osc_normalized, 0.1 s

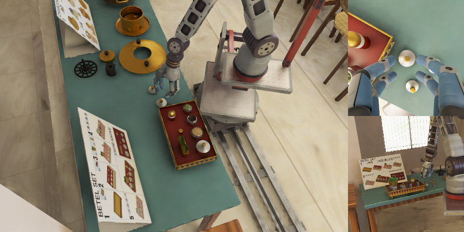R 534 -393 88, 28 -18 -94, -55 -83 0, 38, tips 18 -27 146, 18 27 147, -18 27 147, -18 -27 146. Base. Camera 1305 -248 1105, -53 -6 -84, -17 99 3

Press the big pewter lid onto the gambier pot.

[-0.004, -0.003, -0.029, 0.000, 0.000, 0.000, 0.39, 0.000, 0.000, 0.000, 0.000, 0.000, 0.000, 0.000, 0.000, 0.000, 0.000, 0.000, 0.000, 0.000, 0.000, 0.000]
